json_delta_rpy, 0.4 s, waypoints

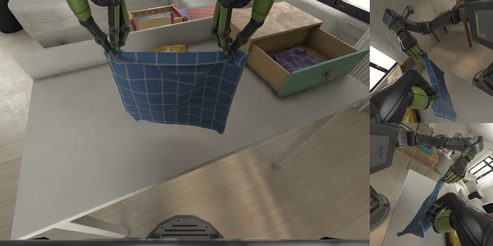R 402 -88 1200, 1 1 -100, -2 100 1, 0, tips 16 47 121, 23 56 126, 4 53 125, -13 50 121, -28 52 109. L 403 137 1200, 0 0 -100, -7 100 0, 0, tips 13 -37 125, 18 -51 125, 4 -48 126, -12 -47 122, -27 -49 109. Base. Head 0 54. Camera 97 3 1378, 59 0 -81, 0 -100 0

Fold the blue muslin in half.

{"right": {"position": {"x": -0.4, "y": -0.9, "z": 0.0}, "thumb": {"thumb_x": 2.6, "thumb_y": 17.9, "thumb_z": -9.1}, "index": {"index_x": -2.8, "index_y": -16.1, "index_z": -6.9}, "middle": {"middle_x": 0.3, "middle_y": -5.8, "middle_z": -3.2}, "ring": {"ring_x": 0.0, "ring_y": 0.6, "ring_z": 0.0}, "little": {"little_x": 0.1, "little_y": 0.6, "little_z": 0.0}}, "left": {"position": {"x": -0.4, "y": -0.8, "z": 0.3}, "rotation": {"roll": 0.1, "pitch": -0.1, "yaw": 0.0}, "thumb": {"thumb_x": 6.2, "thumb_y": -34.4, "thumb_z": -15.5}, "index": {"index_x": 1.8, "index_y": 17.1, "index_z": -6.8}, "middle": {"middle_x": 1.0, "middle_y": 9.2, "middle_z": -4.9}, "ring": {"ring_x": 0.0, "ring_y": 0.1, "ring_z": 0.0}, "little": {"little_x": 0.1, "little_y": 0.0, "little_z": 0.0}}, "base": {"forward": -0.1, "left": -0.5, "turn_left": 0.1}}
